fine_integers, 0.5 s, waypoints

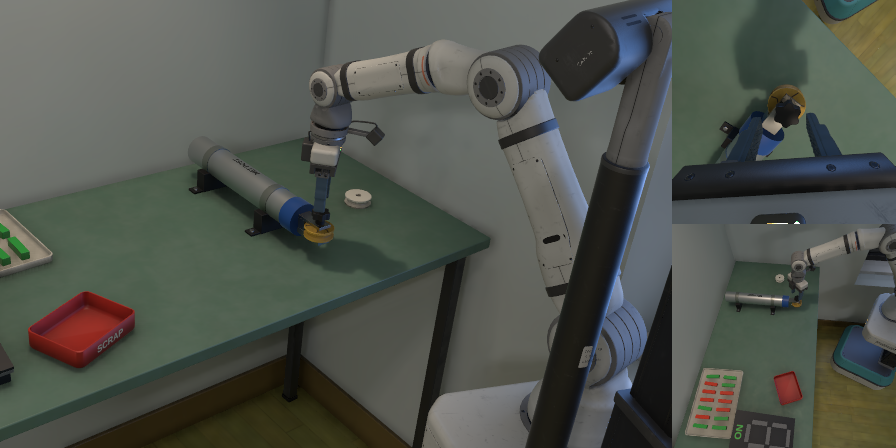R 586 264 128, 0 1 -100, -91 41 1, 52. Camera -828 774 900, 82 -32 -48, -31 -95 10
58600,26409,12757,-17012,26389,131,5158

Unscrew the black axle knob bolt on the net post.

58097,26463,9857,-13694,28298,135,5158
